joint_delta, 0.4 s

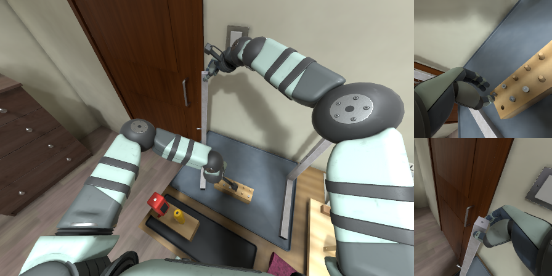R joints 129 -1 47 51 18 -29 6, 678 68 452, 6 59 -80, 99 6 11, 7, tips 12 29 103, 12 61 104, 5 38 53, -8 36 47. L joints 98 6 65 107 61 36 -6, 456 -29 84, 0 0 -100, -97 25 0, 18, tips 13 -24 104, 20 -55 105, 5 -55 105, -8 -34 55. Torso joints 708. Base. Head 6 48. Camera 133 7 700, 67 6 -74, 10 -100 0

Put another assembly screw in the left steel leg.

R498500500500499503499493t502533481i513447460m500500500r500500500 L497499497498497503498501t500499500i500500500m500500500r500500500 B500500500
